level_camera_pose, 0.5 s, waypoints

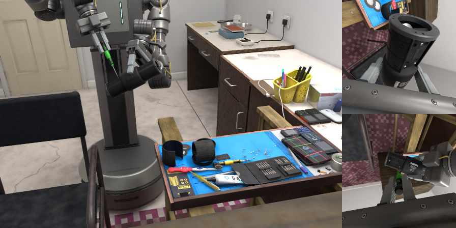R -249 285 1085, 38 85 -37, 85 -17 50, 16. L -138 376 1041, -12 65 -75, -36 -74 -57, 69. Camera 611, -1 46 89, 100 3 0
R438571521538585463585483550016 L465594510488565425464426443069

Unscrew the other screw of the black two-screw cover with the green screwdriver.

R439571521542583464566444450000 L465594510488564424464426443050
